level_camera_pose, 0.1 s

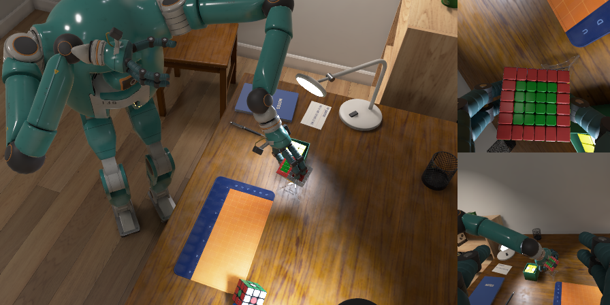R -144 686 867, 99 12 -4, -6 10 -99, 106, tips 0 -62 146, 12 61 147, -12 61 147. L 198 1029 803, 44 81 -38, -40 56 73, 60, tips 0 39 145, 12 -37 147, -12 -38 147. Camera 1136, 1 76 64, 100 -1 0
R464671467599512496494510401106t500500500i500500500m500500500 L550757451544581462460556573060t500500500i500500500m500500500

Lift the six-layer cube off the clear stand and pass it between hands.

R473681466599513492491509401103t500500499i500497500m500497500 L550752451536586464449551569045t500490499i500509499m500509499
